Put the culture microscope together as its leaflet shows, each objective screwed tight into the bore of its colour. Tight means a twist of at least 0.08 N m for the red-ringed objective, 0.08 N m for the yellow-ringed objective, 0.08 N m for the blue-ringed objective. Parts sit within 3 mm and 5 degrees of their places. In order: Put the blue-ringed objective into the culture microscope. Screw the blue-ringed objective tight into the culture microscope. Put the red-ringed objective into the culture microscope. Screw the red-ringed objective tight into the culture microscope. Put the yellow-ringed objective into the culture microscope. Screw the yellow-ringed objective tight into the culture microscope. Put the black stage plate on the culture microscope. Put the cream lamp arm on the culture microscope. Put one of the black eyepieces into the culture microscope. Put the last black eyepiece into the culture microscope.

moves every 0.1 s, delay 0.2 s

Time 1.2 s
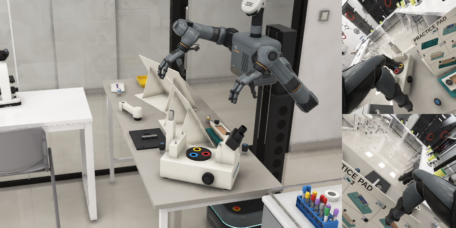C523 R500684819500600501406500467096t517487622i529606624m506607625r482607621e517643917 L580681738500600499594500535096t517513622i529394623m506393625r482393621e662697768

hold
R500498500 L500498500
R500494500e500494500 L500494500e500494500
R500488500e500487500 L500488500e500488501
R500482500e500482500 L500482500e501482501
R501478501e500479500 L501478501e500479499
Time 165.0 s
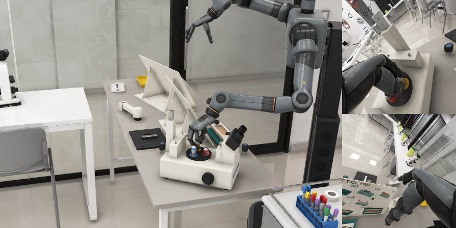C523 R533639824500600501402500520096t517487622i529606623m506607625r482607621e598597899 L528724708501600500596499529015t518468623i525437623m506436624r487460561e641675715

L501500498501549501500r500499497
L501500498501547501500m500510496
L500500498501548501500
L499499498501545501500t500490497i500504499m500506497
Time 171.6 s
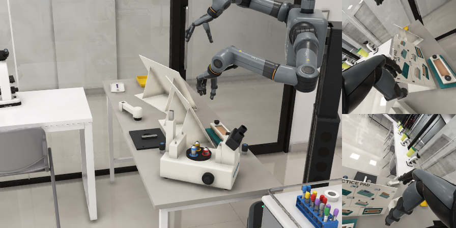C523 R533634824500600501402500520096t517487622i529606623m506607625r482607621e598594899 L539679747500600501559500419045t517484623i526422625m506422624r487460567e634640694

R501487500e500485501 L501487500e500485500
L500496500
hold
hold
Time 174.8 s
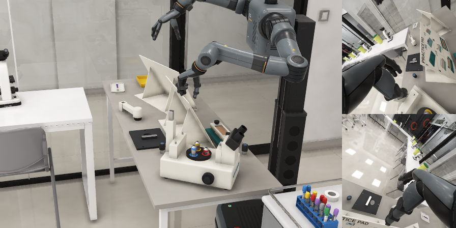C523 R493629789500600501401500489096t517487622i529606623m506607625r482607621e530588878 L522673718500600501581500441045t517484623i526422625m506422624r487460567e632634697

B502499583
B502499585
B501499586
B502499585
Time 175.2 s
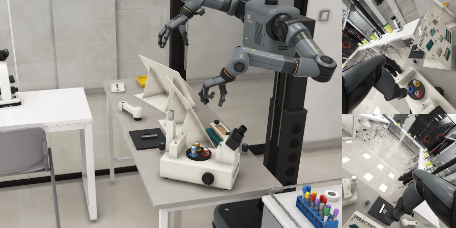C523 R507629753500600501407500462096t517487622i529606623m506607625r482607621e519587851 L554673692500600501594500465045t517484623i526422625m506422624r487460567e662634701

L501499501 B502499584
B502499583
B502499581
B502499577
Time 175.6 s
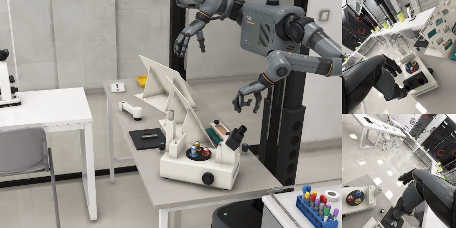C523 R524629727500600501418500443096t517487622i529606623m506607625r482607621e515587822 L584673679500600501599500486045t517484623i526422625m506422624r487460567e691634713

B502499573
B502499569
B502499564
L499500501 B501499558
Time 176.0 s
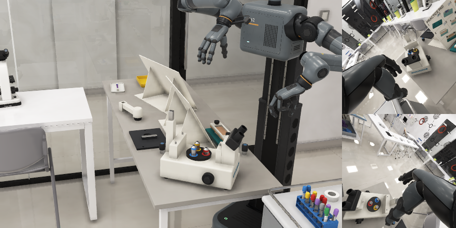C523 R551629703499600501434500424096t517487622i529606623m506607625r482607621e518587797 L621673671500600501599500511045t517484623i526422625m506422624r487460567e713634728

R499500501 B501499552
B502499544
L499499500 B502499537
R498500501 B501499530
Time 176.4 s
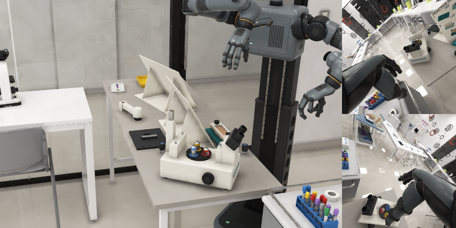C523 R569629693499600501446500416096t517487622i529606623m506607625r482607621e523588779 L643673672500600501597500526045t517484623i526422625m506422624r487460567e727634742

L498500500 B501499523
R498499501 B501499515
L498499501
hold
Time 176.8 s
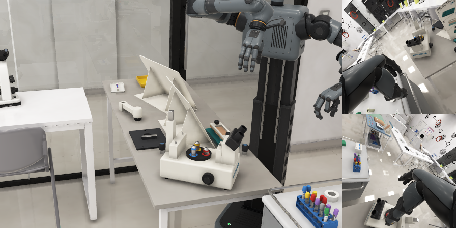C523 R579629689499600500453500412096t517487622i529606623m506607625r482607621e526587771 L655673673499600501594500534045t517484623i526422625m506422624r487460567e732634749

L499500500
hold
hold
hold
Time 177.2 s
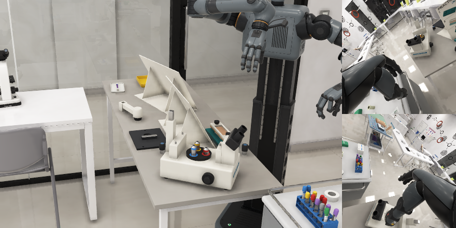C523 R580629688499600500454500411096t517487622i529606623m506607625r482607621e526587771 L655673673500600500594500534045t517484623i526422625m506422624r487460567e732634749

hold
B500500500
R501500501500500499500
R503502502501501496500
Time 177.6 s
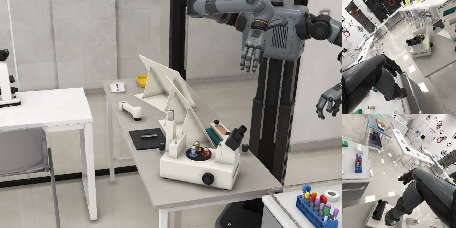C523 R580629688499600500454500411096t517487622i529606623m506607625r482607621e526587771 L655673673500600501594500534045t517484623i526422625m506422624r487460567e732634749

R506504504502501493500
R509505506503501490500e496504502
R512505507503502486500e495504503
R515505509504504482500e493508504
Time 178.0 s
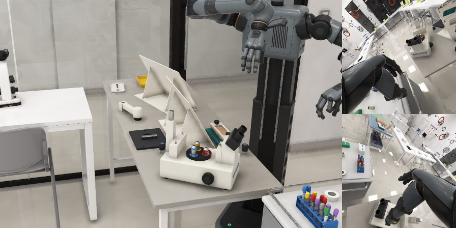C523 R582630689507600502453505412096t517487622i529606623m506607625r482607621e525589772 L655673673500600501594500534045t517484623i526422625m506422624r487460567e732634749

R518504511506505479500e492512504
R520502512507506476500e491513505
R521499513508507473500e490512507
R521494513510509470500e489515508
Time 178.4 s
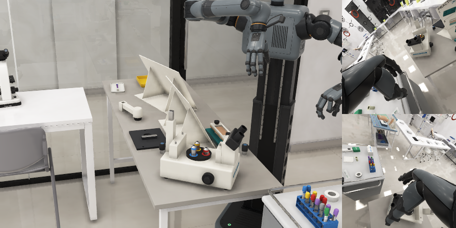C523 R590632694534594508452524416096t517487622i529606623m506607625r482607621e522593773 L655673673500600500594500534045t517484623i526422625m506422624r487460567e732634749

R521488513512511467500e489518508
R520483512513513465500e488519510
R515477509515515463500e487519513
R510471506519517460500e487520514
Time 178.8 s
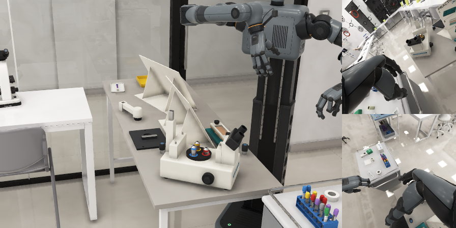C523 R601627699573567512459557429096t517487622i529606623m506607625r482607621e517600777 L655673673500600501594500534045t517484623i526422625m506422624r487460567e732634749

R503465501521518459500e488520514
R494461497523519458500e488521516
R483459492526520456500e487522520
R471460487529521455500e488520520
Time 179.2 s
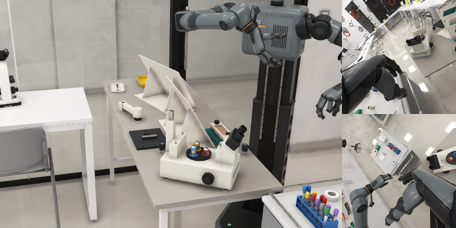C523 R606612700599513499488590457096t517487622i529606623m506607625r482607621e512608784 L655673673500600501594500534045t517484623i526422625m506422624r487460567e732634749

R460464482531521454500e489523522
R448470478533520453500e490523523
R438479476535519452500e491522524
R429490474537519451500e492520524
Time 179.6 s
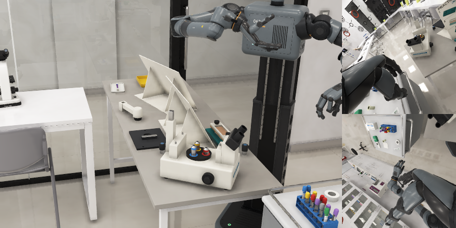C523 R588592691577453456551586498096t517487622i529606623m506607625r482607621e507617793 L655673673500600501594500534045t517484623i526422625m506422624r487460567e732634749

R423502475538518451500e492518527
R419516479538517450500e493517528
R419528483538515450500e495517528
R419541488538514449500e496516528
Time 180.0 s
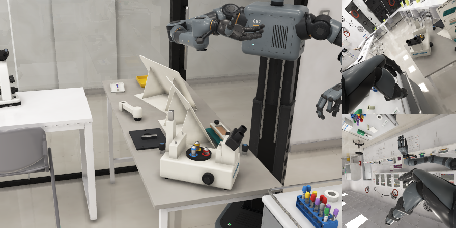C523 R554592680522455413596526510096t517487622i529606623m506607625r482607621e503624804 L655673673499600501594500534045t517484623i526422625m506422624r487460567e732634749

R424551495537514449500e497515528
R431560502536513449500e498513529
R440565509534512450500e498509528
R450569516532512450500e499509528
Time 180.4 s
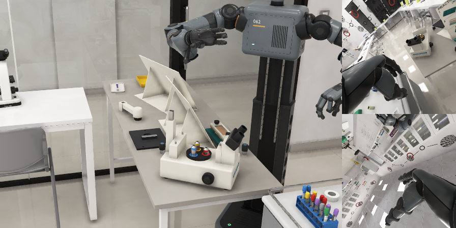C523 R524611676488500401591460489096t517487622i529606623m506607625r482607621e502629816 L655673673500600501594500534045t517484623i526422625m506422624r487460567e732634749

R458563523530512458500e499505528
R458544530528514479500
R456523537527514498500e494478530
R458516544527513504500e494469530
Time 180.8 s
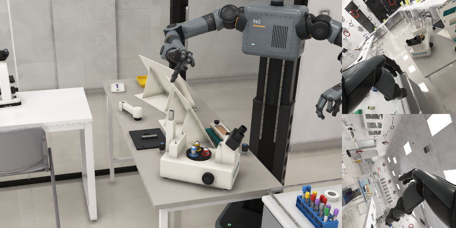C523 R503640685489553416545427448096t517487622i529606623m506607625r482607621e501629828 L655673673500600501594500534045t517484623i526422625m506422624r487460567e732634749

R463516549528512503500e497470530
R467518551527512499500e500472528
R471523551524512493500e501472523
R475527549521513487500e503474522
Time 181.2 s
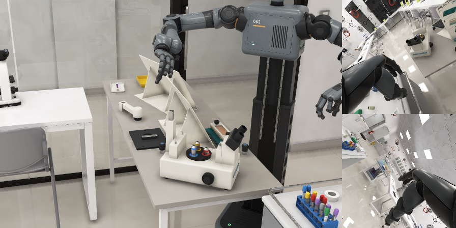C523 R485649706473580447534456417096t517487622i529606623m506607625r482607621e499617841 L655673673500600501594500534045t517484623i526422625m506422624r487460567e732634749

R481526547518513486500e504478518
R487520543516511487500e504480514
R492516538514510488500
R495512533512509490500
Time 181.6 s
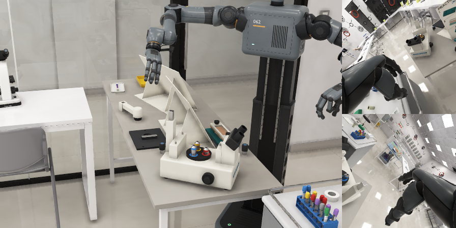C523 R476661728482596477511479403096t517487622i529606623m506607625r482607621e501606849 L655673673500600501594500534045t517484623i526422625m506422624r487460567e732634749

R498509528510507491500
R499506522508505493500
R499504516506504495500
R500503511505503496500
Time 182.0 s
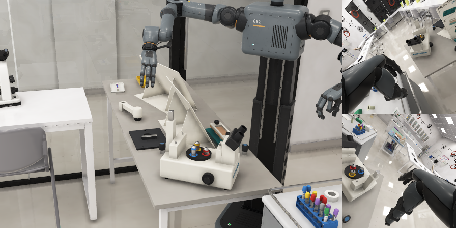C523 R474665742495600494497494400096t517487622i529606623m506607625r482607621e503600852 L655673673500600501594500534045t517484623i526422625m506422624r487460567e732634749

R500502506
hold
R500500501
hold
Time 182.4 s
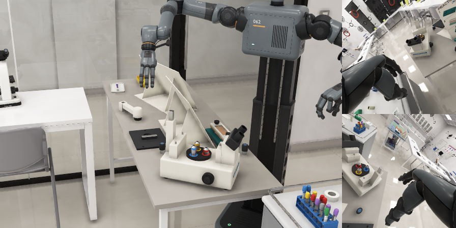C523 R475667746500600500493500400096t517487622i529606623m506607625r482607621e503598853 L655673673500600501594500534045t517484623i526422625m506422624r487460567e732634749

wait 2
Rr500499500
Rr502480501
Rr504448488
Rr505437459
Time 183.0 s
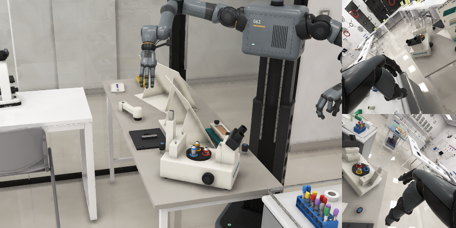C523 R475667747500600500493500400096t517487622i529606623m506607625r482606621e503598853 L655673673500600501594500534045t517484623i526422625m506422624r487460567e732634749

Rr503456448
Rr501483459
hold
Rr500500494
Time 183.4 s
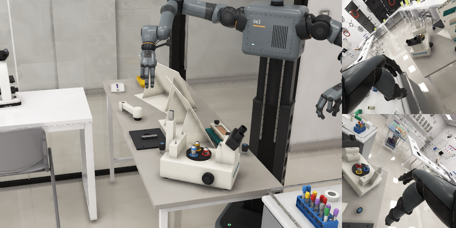C523 R475667747500600500493500400096t517487622i529606623m506607625r487540573e503598853 L655673673500600501594500534045t517484623i526422625m506422624r487460567e732634749

R500501501t500502501i500498501m500497500
R499510508500499500500t500508502i499492501m500492500
R498520516500496500500t500511502i499489501m500488500
R498531523500494499500t500511501i499489500m500488500
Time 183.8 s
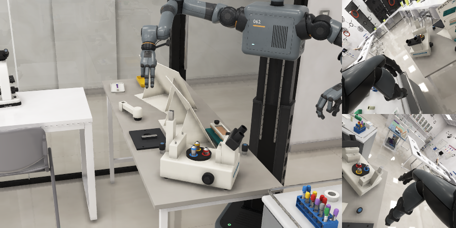C523 R474667747500600500493500400096t517488622i529605624m506606625r487540567e504597853 L655673673500600501594500534045t517484623i526422625m506422624r487460567e732634749

R497538529500493500500t500512500i499489500m500488500
R497542532500492500500t500510500i499488500m500488500
R497541532500492500500t500510500i499488500m500488500
R497542532500492500500t500512500i499488500m500488500
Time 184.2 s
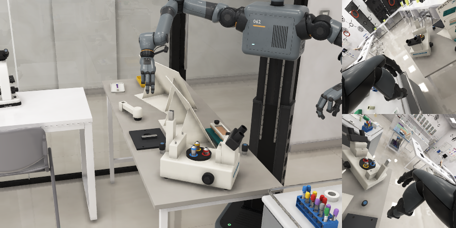C523 R474681758500600500503500400071t517503624i528590625m506591625r487540567e505597856 L655673673500600501594500534045t517484623i526422625m506422624r487460567e732634749

R497542532500492500500t500511500i499489500m500488500
R497541531500492500500t500510500i500495500m500495500
R497542531501492500500t500498500i500499500
R497543529501493500500t500507499i500495499m500496499r500500499
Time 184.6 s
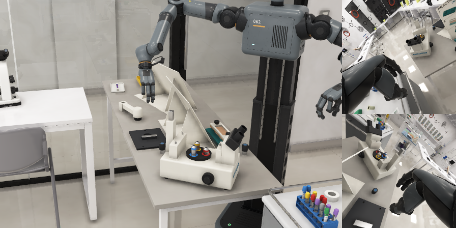C523 R472702773500600500516500401042t517517624i526575625m506575625r487540567e505604859 L655673673500600501594500534045t517484623i526422625m506422624r487460567e732634749

R497546525500494500500t500501500i500498500m500497500
R498549518500495500500t500504500i500498500m500498500
R499551510t501513497i500494499m500493498r500500498
R500549504t500501500i500501500m500501500r500500501
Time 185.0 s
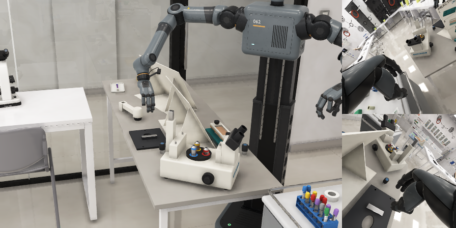C523 R471722784500600500525500403037t517519624i526573625m506573624r487540566e506620861 L655673673500600500594500534045t517484623i526422625m506422624r487460567e732634749

R500546501i500501500m500501500r500500501
R500533500m500504501
R500519499
R500509500e500504495
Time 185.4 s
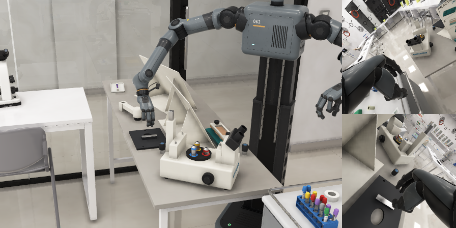C523 R471741785501600500526500403035t517521624i526572624m506573624r487540567e509637857 L655673673500600501594500534045t517484623i526422625m506422624r487460567e732634749

R500504500
hold
hold
hold
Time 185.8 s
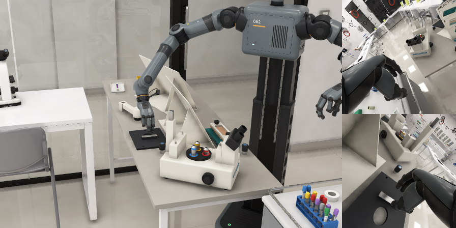C523 R471743785500600500526500403036t517521624i526572624m506573624r487540567e509638855 L655673673500600500594500534045t517484623i526422625m506422624r487460567e732634749

R501504502500499500500
R501508503
R501510503
R500511502500499500500t500501500i500499500m500499500
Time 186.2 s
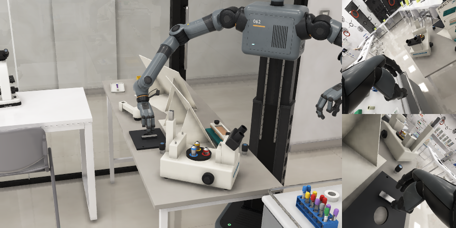C523 R471746786500600500527500404036t517521624i526572624m506573624r487540567e510640855 L655673673500600501594500534045t517484623i526422625m506422624r487460567e732634749

R500512502
R500513502t500504500i500498500m500498500
R500514501500500501500t500504499i500499500m500499500
R500513500t501512498i500496500m500496499r500500498
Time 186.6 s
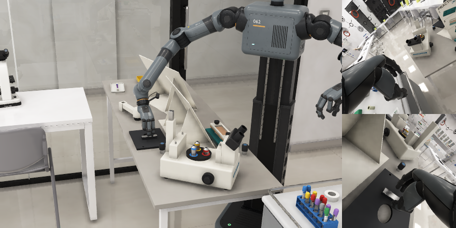C523 R472750787500600500528500404034t517522624i526571624m506572624r487540567e511644852 L655673673500600500594500534045t517484623i526422625m506422624r487460567e732634749

R500509500t500504500m500496500r500499500
R500506500i500496500r500499500
Ri500500501m500501501r500500501
Rt500510497i500495499m500496499r500501498
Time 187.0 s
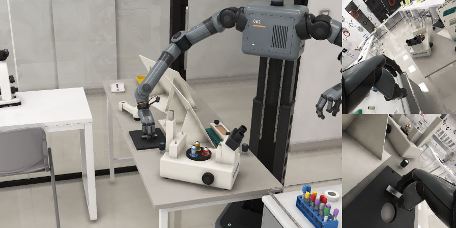C523 R471755787500600500528500404023t517528623i525567624m506568624r487540567e512647850 L655673673500600501594500534045t517484623i526422625m506422624r487460567e732634749

Rt500501500i500498500m500499500r500501500
Rt500503500i499494500m500496500
Rt500496501m500497501
Ri500495500m500496500
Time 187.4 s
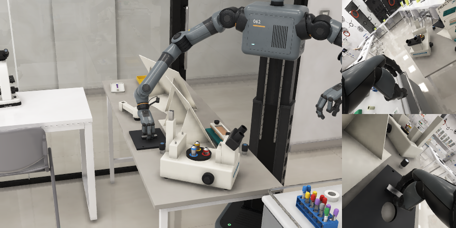C523 R471755787500600500528500404018t517531623i525564625m506566624r487541566e512647850 L655673673500600500594500534045t517484623i526422625m506422624r487460567e732634749

Ri500500499m500495500
Rm500495500
Rt500499500i500501500m500498500
Rt501513496i499492498m500495497r500500499
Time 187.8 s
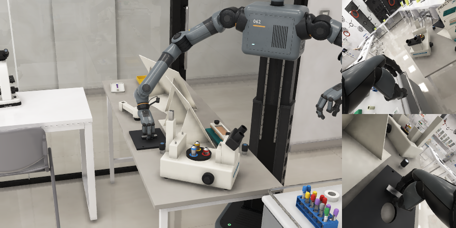C523 R472755786500600500528500404018t517528623i525563624m506562625r487541566e512647850 L655673673500600501594500534045t517484623i526422625m506422624r487460567e732634749

Rt503527491i499485496m500489494r500500497
Rt504535485i498481493m500484492
Rm500484492r500500497
Ri498481492r500500497
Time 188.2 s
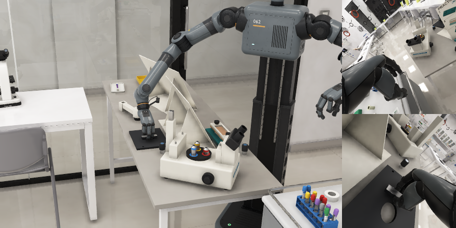C523 R471755787500600500528500404012t517532623i525561624m506561624r487541564e512647850 L655673673500600501594500534045t517484623i526422625m506422624r487460567e732634749

hold
Rr500500497
Rr500500497
hold
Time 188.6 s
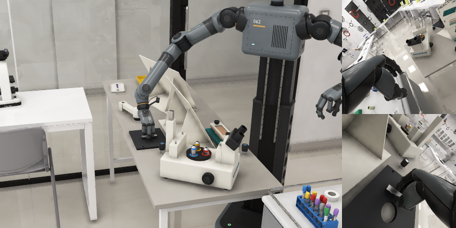C523 R471755787500600500528500404012t517533623i525561624m506561624r487541561e512647850 L655673673500600501594500534045t517484623i526422625m506422624r487460567e732634749

R500497500r500501497
R500493500
R500482498
R500469496r500501499
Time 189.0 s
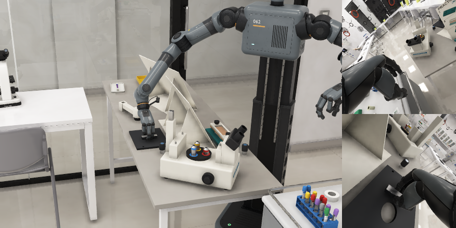C523 R472754787500600500528500404012t517532623i525561624m506561624r487542557e512647851 L655673673500600501594500534045t517484623i526422625m506422624r487460567e732634749

R501456491e488467513
R501449485e487462510
R501447479e487464504
R501450476e490468501
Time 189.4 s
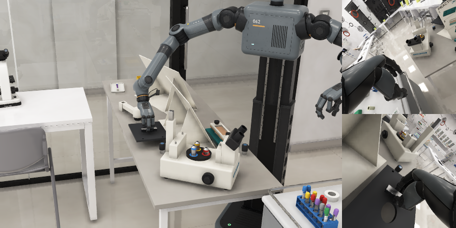C523 R471735782499600500527500404012t516532623i525561624m506561624r486542557e508634856 L655673673500600500594500534045t517484623i526422625m506422624r487460567e732634749

R501450474e491471497
R501451473e493474496
R502451472e493475493
R503452473500501500500e495477494
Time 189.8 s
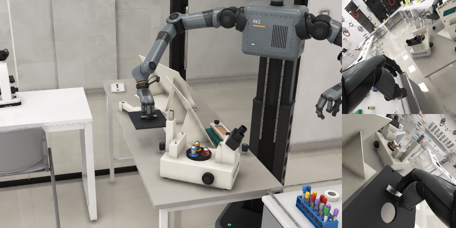C523 R471715770500600500527500404012t516532623i525561624m506561624r486542557e504621856 L655673673500600501594500534045t517484623i526422625m506422624r487460567e732634749

R504452472500505500500e496474495
R505452472500509500500
R507453472500514500500
R508454473500517500500
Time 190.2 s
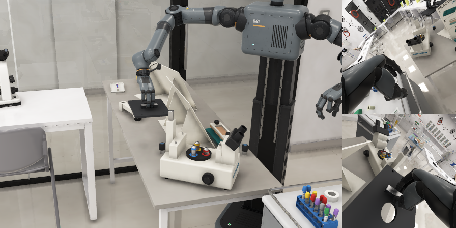C523 R473695758499600500518500402012t516532623i525561624m506561624r486542557e503610854 L655673673500600501594500534045t517484623i526422625m506422624r487460567e732635749

R509459475500518499500
R510461476499519499500
R511465477499519500500
R512467478500519500500
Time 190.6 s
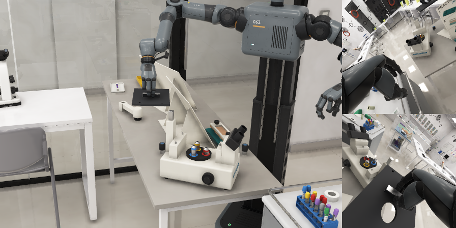C523 R476680748500600500494500400012t516532623i525561624m506561624r486542557e503602853 L655673673500600501594500534045t517484623i526422625m506422624r487460567e732635749

R513469479500519500500
R514470480499519500500
R516472480499519500500t506532485
R518474480500519500500
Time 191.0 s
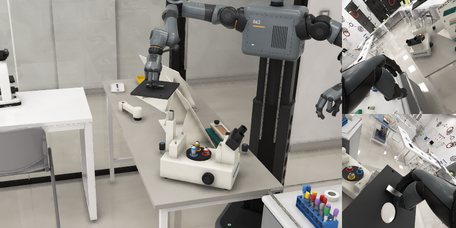C523 R482665738500600500464500407012t516532623i525561624m506561624r486542557e502602850 L655673673500600501594500534045t517484623i526422625m506422624r487460567e732635749

R519477481500519500500
R520479481500519499500
R523481481500518499500
R524483481500518500500
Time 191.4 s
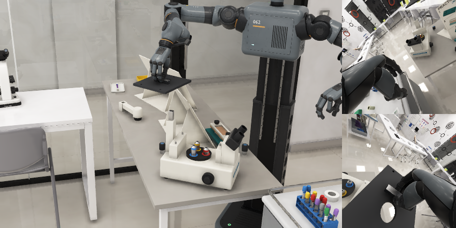C523 R489657730500600500441500419012t517532623i525561624m506560624r486542557e499610842 L655673673500600500594500534045t517484623i526422625m506422624r487460567e732635749

R525486482500518500500
R526488482500518500500
R527491482501519500500
R528494482501519499500
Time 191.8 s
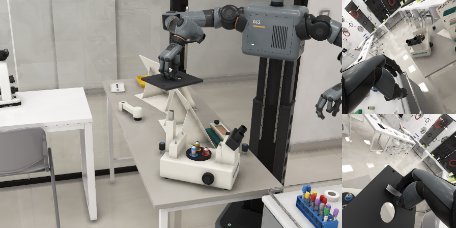C523 R501651721500600499419500441012t517532623i525561624m506560624r486542557e498618827 L655673673500600501594500534045t517484623i526422625m506422624r487460567e732635749

R529498482500518499500
R529502482500518500500
R529507483501518500500e514505458
R529511483500518500500e514497461
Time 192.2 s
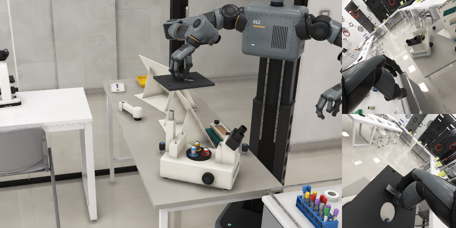C523 R511651714500600499407500462012t517532623i525561624m506560624r486542557e502623807 L655673673500600501594500534045t517484623i526422625m506422624r487460567e732635749

R528516484500519500500m500485493e514491464
R526521485500519499500e516492465
R523526487500518499500e516494470
R520531489500518499500e517496472
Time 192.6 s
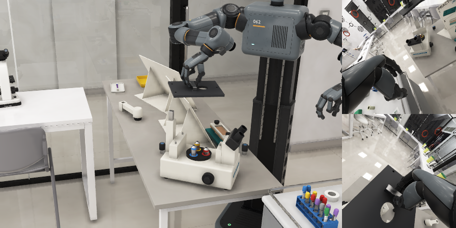C523 R523659706500600499401500490012t517532623i525561624m506560624r486542557e508621791 L655673673500600500594500534045t517484623i526422625m506422624r487460567e732634749

R517537491500518500500e518496474
R514543492500518500500e518494476
R509547495500517499500e518498478
R505547498500515499500e517509484
